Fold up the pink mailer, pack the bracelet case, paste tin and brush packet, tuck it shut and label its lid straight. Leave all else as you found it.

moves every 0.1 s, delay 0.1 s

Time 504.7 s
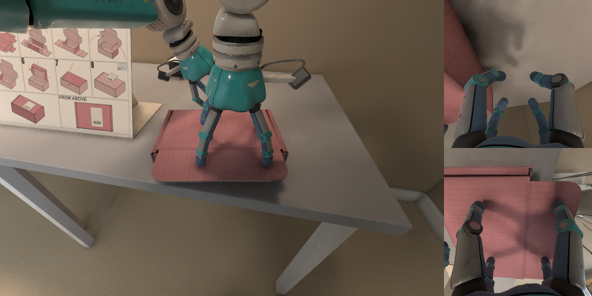C542 R504550314500600505430503428126t500427623i574500623m500573623r427500623e573480301 L495553364546586521433519572056t500535623i535500624m500465623r465500623e435495291 E498542

Ri498500501 L509513493
L508515492
R500499499501500500500 L506511492
R500502498503500500500 L503507490
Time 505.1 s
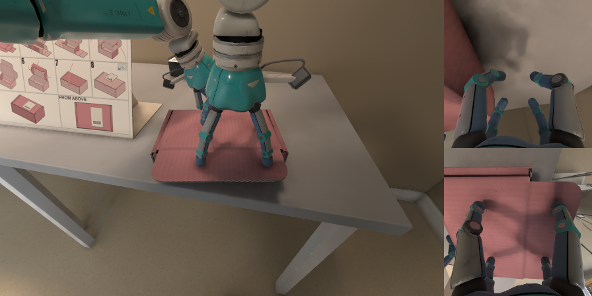C542 R504550314500600505430503428126t500427623i573500623m500573623r427500623e573480301 L498558362546586521433519572056t500535623i535500624m500465623r465500623e437498290 E498542

R500506497504500500500 L502505489
R500508497506500500500 L500502493
R500507498507500501500
R500506498508500501500i497500501
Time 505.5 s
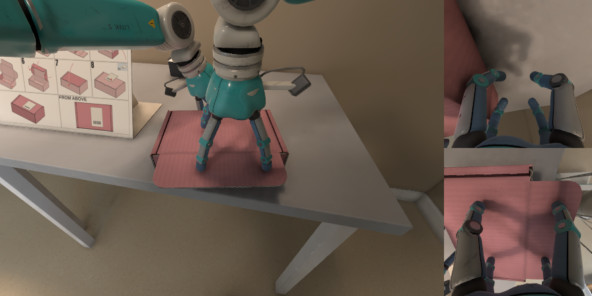C542 R504553313500599511431508429126t500427623i574500623m500573623r427500623e573481301 L499560359546586521433519572056t500535623i535500624m500465623r465500623e434500289 E498542

R500506498510501500500 Li500500499
R500507498512501500500m500499501
R500506499512500501500i495500502m500498501
R500501498504500501500
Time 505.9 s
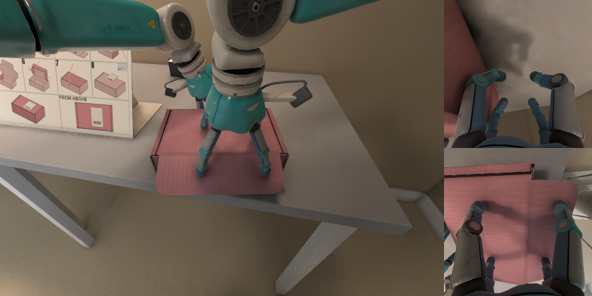C542 R504555313500597525430517430126t500427623i574500622m500574622r427500623e573482301 L499561359546586520433519572056t500535623i534500623m500465623r465500623e434500290 E498542

R501496495496500500500
R501494492495500499500i495500502m500498501
R501493488497501500500m500498501
R500493481500501500500 Li501500501
